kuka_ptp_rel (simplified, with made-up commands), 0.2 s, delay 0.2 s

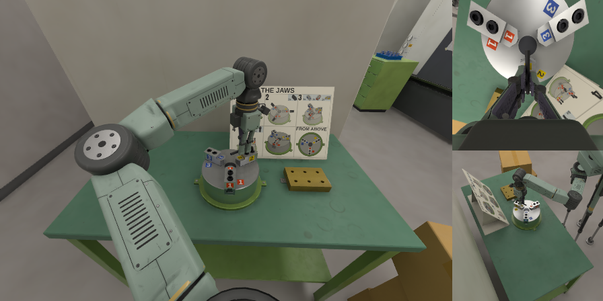R joints -59 107 75 96 71 103 8, 712 71 162, -1 0 -100, 76 65 0, 7. Torso joints 606. Base. Camera 240 19 528, 76 18 -63, 23 -97 0

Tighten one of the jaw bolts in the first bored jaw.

PTP_REL {A1 0.04, A2 -0.52, A3 -0.31, A4 -0.52, A5 0.30, A6 0.21, A7 3.74}
GRIP(0.0)
